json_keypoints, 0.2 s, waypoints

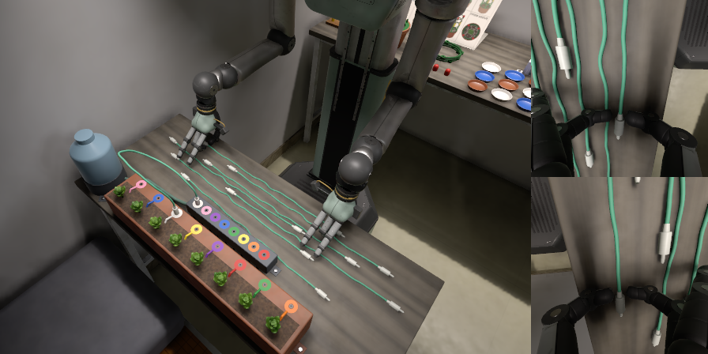R 440 -237 0, 13 0 -99, 99 1 13, 16, tips 0 -17 127, 23 103 129, 0 17 130, -23 102 129. L 447 265 1, 14 -2 -99, -99 8 -14, 16, tips 0 17 127, 23 -101 130, 0 -17 130, -23 -101 130. Base. Camera 971 460 855, -49 -41 -76, -64 77 0
{"right": {"points": [424.8, -236.0, 119.2, 422.7, -236.8, -2.1, 458.0, -236.3, 2.5], "thumb": [0.0, -16.7, 126.8], "index": [23.0, 102.6, 129.2], "middle": [0.0, 16.6, 130.3], "ring": [-23.0, 102.2, 129.3]}, "left": {"points": [430.0, 266.9, 119.9, 429.2, 266.3, -1.5, 464.9, 263.5, 3.7], "thumb": [0.0, 17.0, 127.4], "index": [23.0, -101.4, 130.3], "middle": [0.0, -16.8, 130.4], "ring": [-23.0, -101.2, 130.4]}, "base": [0.0, 0.0, 0.000]}

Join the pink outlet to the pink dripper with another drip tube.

{"right": {"points": [424.8, -236.1, 115.8, 426.3, -236.9, -5.1, 455.2, -236.5, -1.2], "thumb": [0.0, -14.2, 128.8], "index": [23.0, 102.1, 129.5], "middle": [0.0, 11.6, 130.3], "ring": [-23.0, 101.8, 129.7]}, "left": {"points": [429.4, 266.7, 115.5, 431.7, 265.8, -5.4, 460.5, 263.6, -1.3], "thumb": [0.0, 14.1, 129.4], "index": [23.0, -103.0, 128.8], "middle": [0.0, -11.8, 130.4], "ring": [-23.0, -102.9, 128.8]}, "base": [0.1, 0.0, 0.000]}
